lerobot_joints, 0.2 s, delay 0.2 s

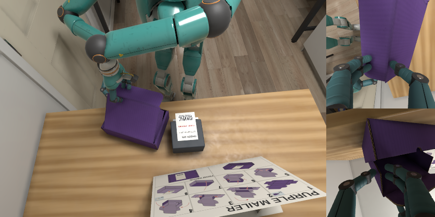R joints 38 59 -49 131 -14 -48 -8, 503 -120 103, 87 41 -28, -37 91 16, 18, tips 0 -18 145, 12 17 146, -12 17 147. L joints 119 25 -88 68 109 -84 -114, 509 -60 177, -3 -1 -100, 100 -1 -3, 40, tips 0 29 145, 12 -28 146, -12 -28 147. Torso joints 449. Base. Camera 809 241 789, -40 -20 -89, -30 95 -8
{"right_j1.pos": 38.4, "right_j2.pos": 59.2, "right_j3.pos": -49.1, "right_j4.pos": 131.3, "right_j5.pos": -13.9, "right_j6.pos": -48.2, "right_j7.pos": -8.0, "right_grip.pos": 15, "right_thumb_x.pos": 0.0, "right_thumb_y.pos": -18.4, "right_thumb_z.pos": 145.3, "right_index_x.pos": 11.5, "right_index_y.pos": 17.0, "right_index_z.pos": 146.1, "right_middle_x.pos": -11.5, "right_middle_y.pos": 17.3, "right_middle_z.pos": 146.6, "left_j1.pos": 118.9, "left_j2.pos": 25.3, "left_j3.pos": -87.7, "left_j4.pos": 68.4, "left_j5.pos": 109.5, "left_j6.pos": -83.7, "left_j7.pos": -114.4, "left_grip.pos": 32, "left_thumb_x.pos": 0.0, "left_thumb_y.pos": 29.2, "left_thumb_z.pos": 145.2, "left_index_x.pos": 11.5, "left_index_y.pos": -27.7, "left_index_z.pos": 146.3, "left_middle_x.pos": -11.5, "left_middle_y.pos": -28.3, "left_middle_z.pos": 146.6, "t1.pos": 449.3, "forward.pos": 0.0, "left.pos": 0.0, "turn_left.pos": 0.0}

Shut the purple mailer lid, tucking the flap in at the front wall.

{"right_j1.pos": 44.1, "right_j2.pos": 78.8, "right_j3.pos": -49.9, "right_j4.pos": 134.5, "right_j5.pos": 8.5, "right_j6.pos": -36.9, "right_j7.pos": -3.3, "right_grip.pos": 17, "right_thumb_x.pos": 0.0, "right_thumb_y.pos": -20.4, "right_thumb_z.pos": 145.3, "right_index_x.pos": 11.5, "right_index_y.pos": 19.0, "right_index_z.pos": 146.2, "right_middle_x.pos": -11.5, "right_middle_y.pos": 19.3, "right_middle_z.pos": 146.6, "left_j1.pos": 119.0, "left_j2.pos": 25.4, "left_j3.pos": -87.6, "left_j4.pos": 68.5, "left_j5.pos": 109.5, "left_j6.pos": -83.7, "left_j7.pos": -114.4, "left_grip.pos": 30, "left_thumb_x.pos": 0.0, "left_thumb_y.pos": 28.1, "left_thumb_z.pos": 145.0, "left_index_x.pos": 11.5, "left_index_y.pos": -28.2, "left_index_z.pos": 146.3, "left_middle_x.pos": -11.5, "left_middle_y.pos": -28.2, "left_middle_z.pos": 146.5, "t1.pos": 448.9, "forward.pos": -0.1, "left.pos": -0.1, "turn_left.pos": 0.0}
